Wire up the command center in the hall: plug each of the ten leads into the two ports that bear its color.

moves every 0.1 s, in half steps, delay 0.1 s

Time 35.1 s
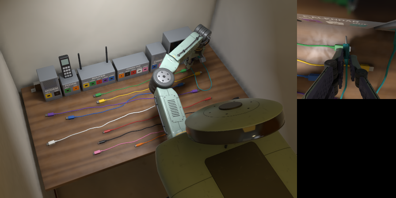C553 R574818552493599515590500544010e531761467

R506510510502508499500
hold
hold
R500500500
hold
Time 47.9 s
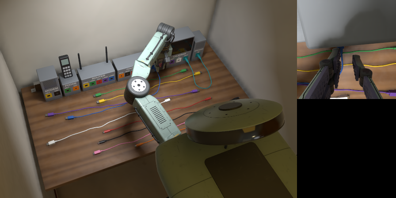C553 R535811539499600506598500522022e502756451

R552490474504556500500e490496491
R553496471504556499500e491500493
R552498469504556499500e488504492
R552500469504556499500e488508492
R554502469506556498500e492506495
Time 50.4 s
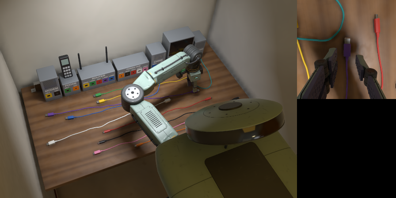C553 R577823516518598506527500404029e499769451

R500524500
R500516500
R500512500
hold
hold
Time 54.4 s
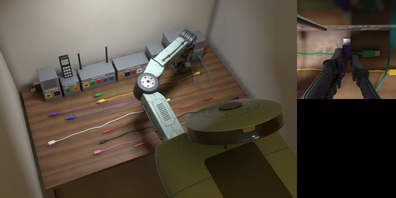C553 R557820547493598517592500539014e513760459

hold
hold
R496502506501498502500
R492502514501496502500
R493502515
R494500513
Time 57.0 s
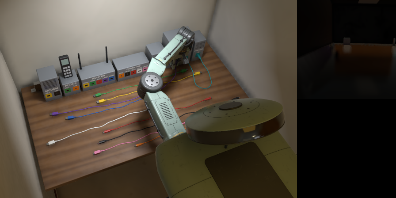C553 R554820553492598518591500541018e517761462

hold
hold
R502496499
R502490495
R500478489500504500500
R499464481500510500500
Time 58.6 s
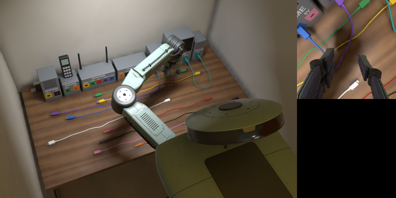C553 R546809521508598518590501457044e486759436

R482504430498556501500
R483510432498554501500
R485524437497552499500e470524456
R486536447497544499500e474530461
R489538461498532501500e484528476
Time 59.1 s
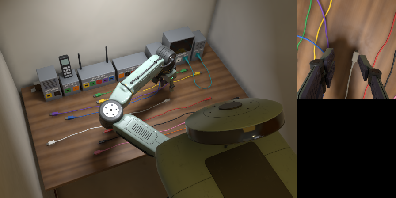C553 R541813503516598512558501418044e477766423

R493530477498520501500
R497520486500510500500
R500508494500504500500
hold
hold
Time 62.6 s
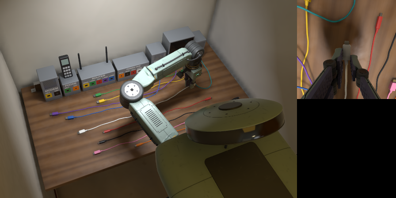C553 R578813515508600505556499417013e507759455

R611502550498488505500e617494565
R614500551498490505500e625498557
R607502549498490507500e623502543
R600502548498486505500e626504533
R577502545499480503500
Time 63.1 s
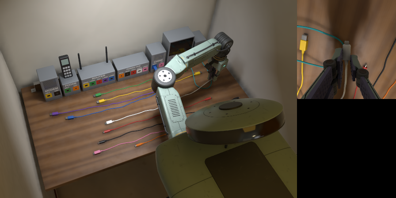C553 R608813528502600501565499424013e542759470

R544502541501474502500
R490502536504464499500
R447502529507454497500
R422502525507448495500e434494491
R417502523507448495500e433490487
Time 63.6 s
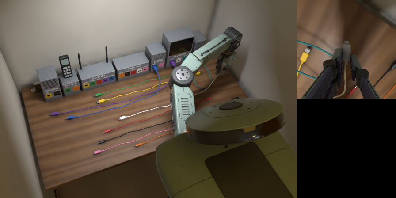C553 R609813538502600504587500450013e543759470

R414500522507448497500
R412500523508446499500
R412500523508446499500
R416500521509448501500e452490482
R419502522509448501500e462488485
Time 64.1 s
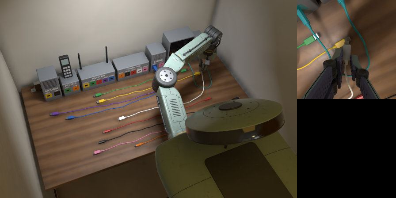C553 R585814544500599512600500498013e528757466

R426506524507452502500e472494487
R438516524505464502500e483504494
R453524522505474502500e491508499
R467524519503480501500
R474520516503486501500
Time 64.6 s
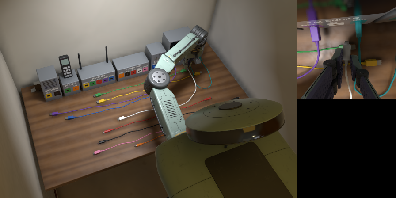C553 R568817550494598517594500534013e523758464

R483516511503492501500
R490510506501496502500
R497504503500498500500
hold
hold
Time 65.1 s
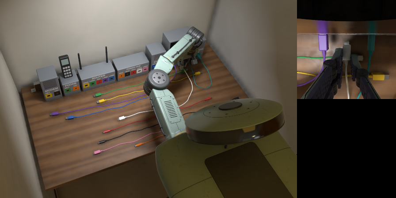C553 R565820552492598517592500540013e523760464

hold
R498498507502498499500
R496498512
R494498513500498500500
R494500513
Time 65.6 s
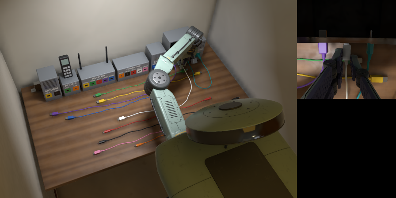C553 R564820554492598518591500541013e525760465

R496500512
R496502512
R493502515503500501500
R492502518
R491502521
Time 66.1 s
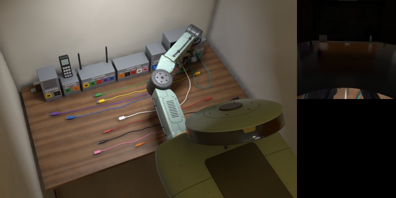C553 R564820556492598517591500541013e527761466

R492502518
hold
hold
R495502510
R498502505
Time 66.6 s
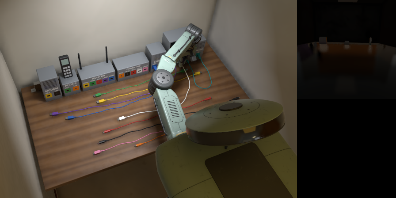C553 R564820557492598516591501541013e528761466

R499502503
R498502501
hold
hold
R499500503500500500510
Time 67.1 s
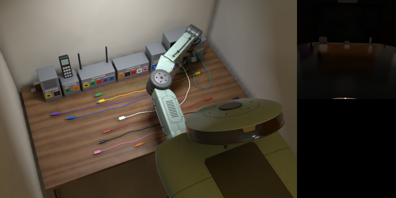C553 R564820557492598518591500541013e526761466

R501500502500500500508
R500500500
hold
hold
R499494498
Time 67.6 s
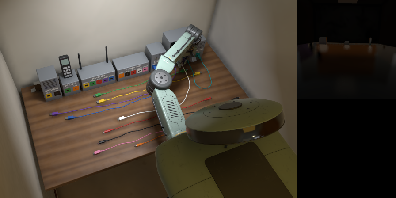C553 R564820557492598518591500541021e526761466

R498484494e496482495
R490472485500496500500
R477464473500492500500
R449468457497484499500
R424476446497476497523
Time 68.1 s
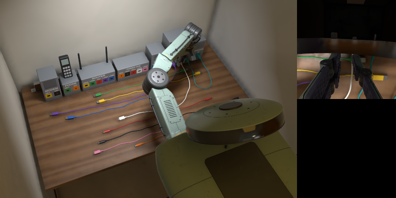C553 R560813552491598518589500545021e522757463

R406482438497472497500e417476446
R399486432497470497500e419474439
R397492432495468498500e424484435
R393496434495468498500e430486435
R393498434495468498500e435488431
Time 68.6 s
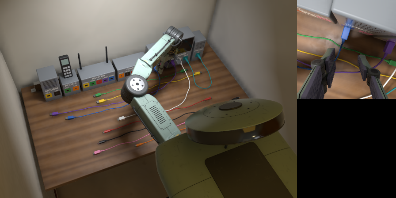C553 R531810533489599512572500570044e497750445

R393498434497468497500e438492427
R391500434497468497500e444494427
R395500437497470497500e451496429
R396500435497470497500e456500429
R396502435497470497500e463498431
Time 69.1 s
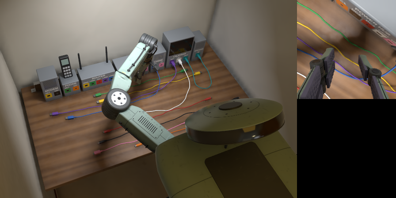C553 R501809514489599507548499588044e482749424

R395502437497468497500e469496430
R394500436497468497500e472498433
R393500434499470496500e475502435
R393500434499468496500e478504436
R394500436499468496500e482504443
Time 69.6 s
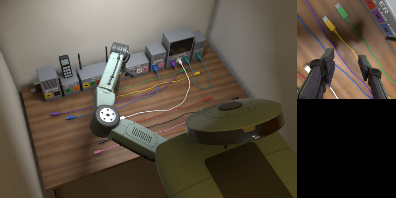C553 R475809498492600503523499597044e475748408

R397500437499470496500e487504449
R396502435499470498500e489508453
R393506434499470498500e490508457
R397516437499470498500e491512465
R407526441499472498500e491520471
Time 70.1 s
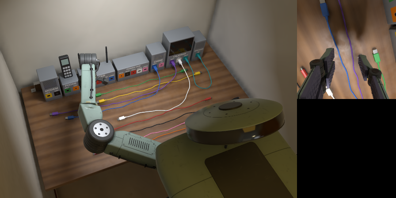C553 R443811479495600500490500600044e471751392

R421536451499476498500e492524479
R438538460499482498500e494522485
R457530471500488500500
R475518484501492502500
R487508494
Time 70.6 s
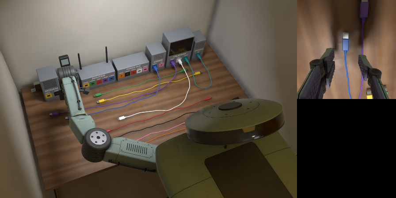C553 R428819469497600499475500597044e469757388

hold
R500500500500500500500
hold
R502502499500500500478
R502512499500502500500
R502522499
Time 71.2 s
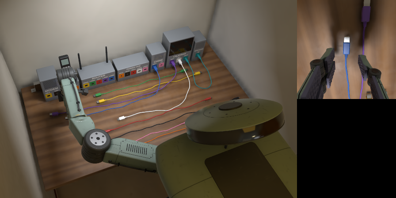C553 R428820468496600499475500597037e469757387

R501532502500504500500
R501538502
R500534500500502500500
R502526499
R502518499
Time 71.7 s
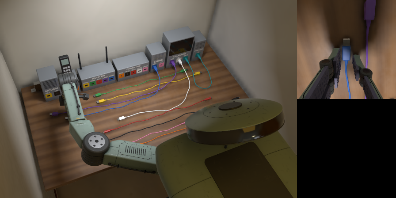C553 R428829468497600499477500597022e468762387

R500510500e500500500
Re501494502
R500502500
hold
R500502500500500500478
hold
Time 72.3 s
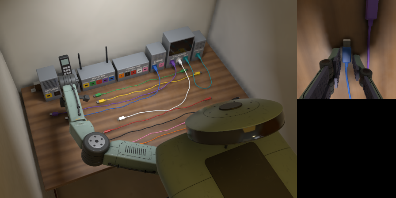C553 R428830468497600499477500597022e468762387

hold
hold
hold
hold
hold
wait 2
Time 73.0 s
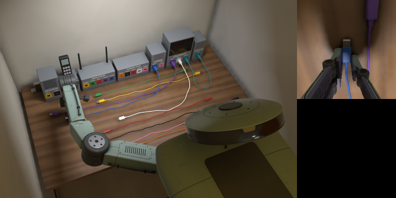C553 R428830468497600499477500597014e468762387

hold
hold
hold
R501494502
R501482504500502500500
R507464506500506500500
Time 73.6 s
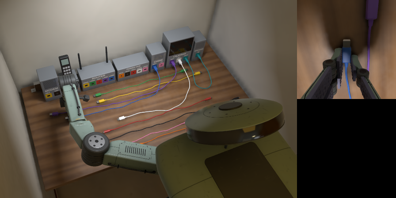C553 R428830469497600499477500597014e468761387

R516448513500514500500
R532442528500528500500
R548442546500540500500e508470527
R559456554500548500500e508474533
R564472555499552498500e507488536
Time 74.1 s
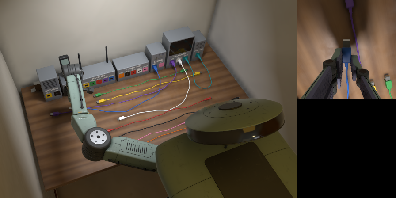C553 R436815476496600500502500600014e470755392

R566488554499554498500e507496534
R567496553500554500500
R568498555500556500500
R567500553500556500500
R567502553502554499500e509502540
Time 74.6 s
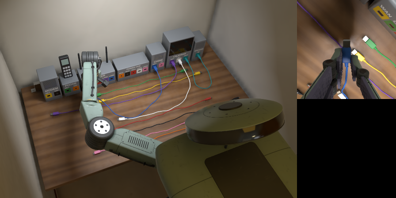C553 R455813491497600501552500586014e472755403

R568502555502552499500
R561502554500550500500
R553508548500544500500
R541518544502536499500
R526526539502526499500
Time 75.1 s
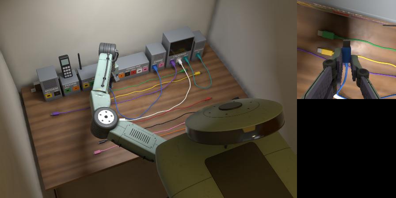C553 R472814506498600503585500553014e475758415

R517526532500518500500e511510528
R512524525500514500500
R506514517500508500500
R504510509500504500500
R501504504
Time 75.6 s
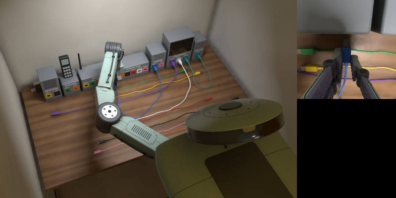C553 R475820513499600503592500540014e477761421

hold
hold
hold
R496502506
R494504513
R495502515
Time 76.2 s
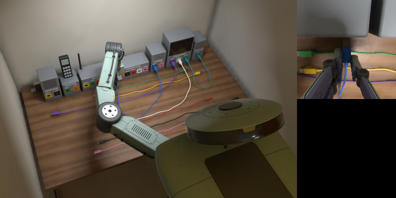C553 R475821514499600503592500540014e478761422

R496500512501502502500
R494500513
R491500516
R491500521
R491500523
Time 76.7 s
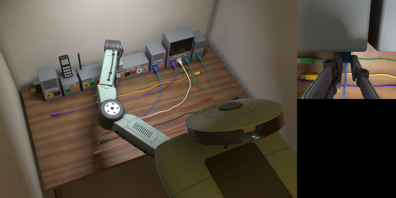C553 R473821518499600503592500539014e480762427

R491502523
R492502518
hold
hold
R496502512
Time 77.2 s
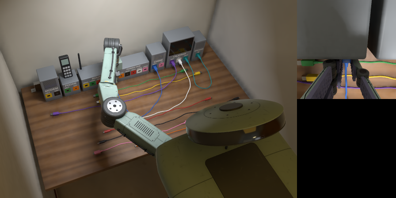C553 R473821519499600501592500539014e481763429

R498502505
R499502503
R499500503
R501500502
hold
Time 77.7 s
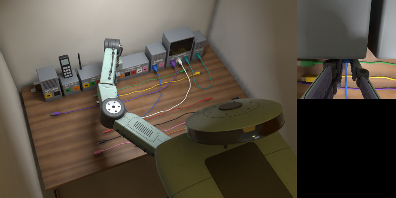C553 R473821519499600502592500539014e480763427

hold
R499500503502500499510
R501500502502500499508
hold
hold
hold
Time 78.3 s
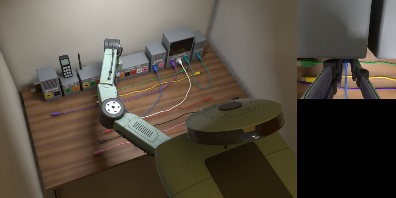C553 R473821519499600503592500540014e480763427

hold
R500500500
hold
R499496498
R500488496e500486500
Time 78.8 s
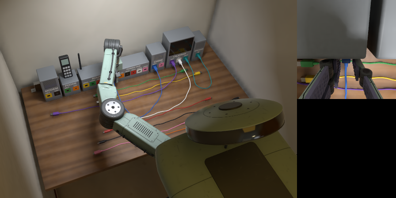C553 R473821519499600504592500539022e480763427

R496476489500496500500
R489464476500490500500
R472460461500480500500
R451464446500464500500
R433474438500452500522e481478445
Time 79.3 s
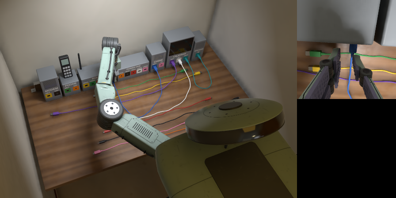C553 R470814514498600503588500547022e478758422

R423484437499448498500e484482448
R413490441499446498500e486492458
R410496444500444500500e488496468
R412500448498444501500e493500475
R410500449500444500500e493502481
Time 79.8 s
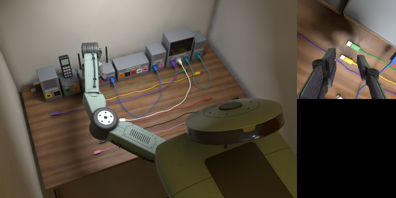C553 R449809497497600503555499583043e474755409

R411500451500446500500e496504484
R410500449500446500500e497504493
R414506449498446501500e499508498
R414514449499446503500e497512503
R426526458501454502500e498516505
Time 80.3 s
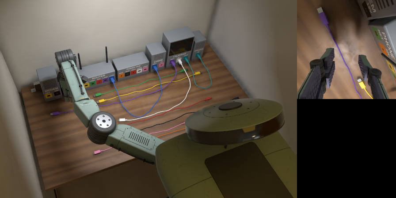C553 R421810482497600500500500600044e472757406

R442540465500464500500
R458542475498474501500
R475530484499484503500
R486518490501492502500
hold
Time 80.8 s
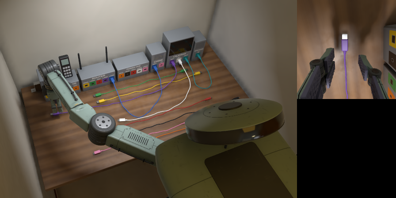C553 R409819474497600499474500597044e472762408

hold
hold
R501512497498500501478
R501524497498502501500
R502536499
